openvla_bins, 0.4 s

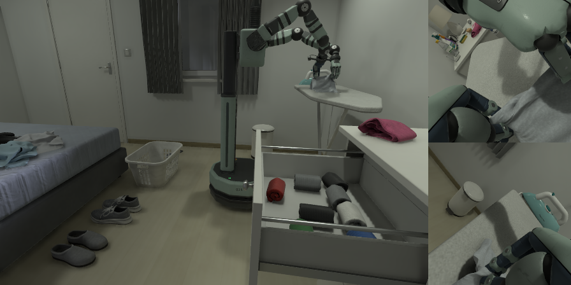R 687 -445 1624, 1 95 32, 16 -32 94, 0, tips 13 27 104, 18 38 104, 6 39 105, -11 38 102. L 797 -438 1601, 0 95 31, 16 -30 94, 0, tips 11 -39 104, 22 -44 106, 3 -37 104, -10 -38 102. Base. Camera 1066, 0 -95 -32

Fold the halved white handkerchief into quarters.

123 104 94 128 128 128 0 128 128 128 128 128 128 128 128 128 128 128 128 123 105 95 128 127 127 0 128 128 128 128 128 128 128 128 128 128 128 128 128 128 128
